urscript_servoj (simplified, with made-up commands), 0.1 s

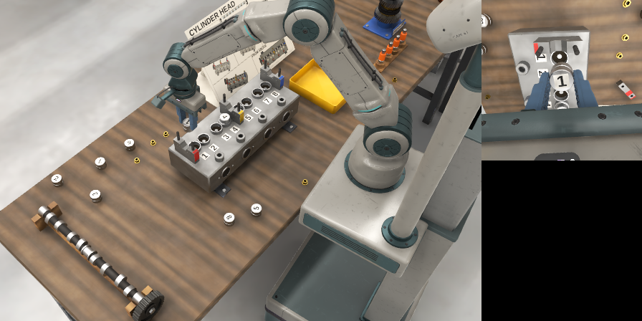R joints -21 32 -1 96 1 52 -66, 554 185 239, -1 0 -100, 100 -7 -1, 31. Torso joints 594. Base. Camera -96 897 1312, 34 -50 -80, -83 -55 0
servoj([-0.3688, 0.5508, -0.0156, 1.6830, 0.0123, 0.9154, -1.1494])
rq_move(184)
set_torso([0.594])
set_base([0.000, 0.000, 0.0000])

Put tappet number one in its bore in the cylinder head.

servoj([-0.3632, 0.5948, -0.0229, 1.7333, 0.0174, 0.8267, -1.1185])
rq_move(208)
set_base([0.000, 0.000, -0.0002])
